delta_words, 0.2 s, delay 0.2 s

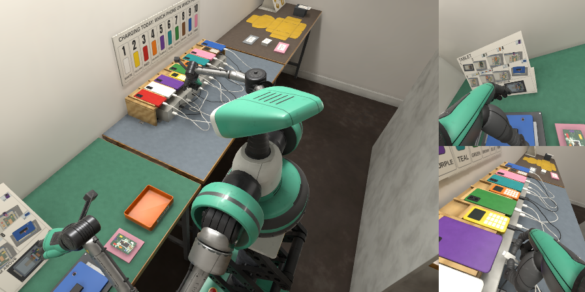R -126 902 1305, -40 91 4, 50 18 85, 2, tips 18 35 106, 19 57 107, 6 45 62, -10 43 56, -22 42 50. L -383 812 359, 1 98 18, 100 0 -3, 96, tips 15 12 123, 21 -106 124, 4 -106 125, -13 -107 122, -28 -104 102. Base. Camera 1014, 5 72 70, 100 -6 0

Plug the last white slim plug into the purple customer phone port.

R left 2 up 2 tipnear 3 ccw 8 close 2t502509495i500495498m500500500r500500500l500500500 L right 0
